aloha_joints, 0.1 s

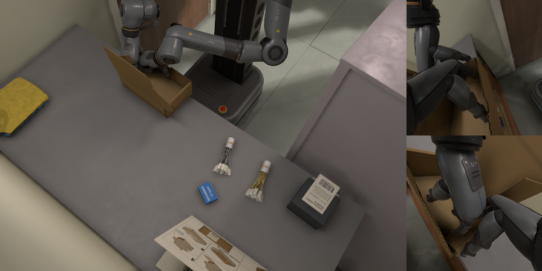R joints 16 38 -43 120 22 -75 32, 492 -92 65, -8 -6 -99, 90 42 -10, 67, tips 14 -11 121, 29 101 125, 6 44 75, -13 40 67. L joints 27 29 -49 109 54 -66 -18, 454 -41 46, -5 -2 -100, -19 98 -1, 61, tips 17 13 122, 27 -86 127, 6 -44 75, -13 -40 67. Torso joints 650. Base. Camera 1023 600 1146, -37 -26 -89, -59 81 1
[0.473, 0.503, -0.860, 1.904, 0.941, -1.154, -0.323, 0.63, 0.017, 0.013, 0.122, 0.027, -0.086, 0.127, 0.006, -0.044, 0.075, -0.013, -0.040, 0.067, 0.279, 0.655, -0.752, 2.094, 0.376, -1.310, 0.560, 0.70, 0.014, -0.011, 0.121, 0.029, 0.101, 0.125, 0.006, 0.044, 0.075, -0.013, 0.040, 0.067, 0.650, 0.000, 0.000, 0.000]

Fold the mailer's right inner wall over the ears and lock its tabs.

[0.476, 0.495, -0.870, 1.896, 0.935, -1.153, -0.317, 0.73, 0.017, 0.013, 0.122, 0.029, -0.105, 0.123, 0.006, -0.044, 0.075, -0.013, -0.040, 0.067, 0.288, 0.643, -0.759, 2.088, 0.368, -1.323, 0.575, 0.70, 0.022, -0.008, 0.122, 0.029, 0.105, 0.124, 0.006, 0.044, 0.075, -0.013, 0.040, 0.067, 0.650, 0.000, 0.000, 0.000]
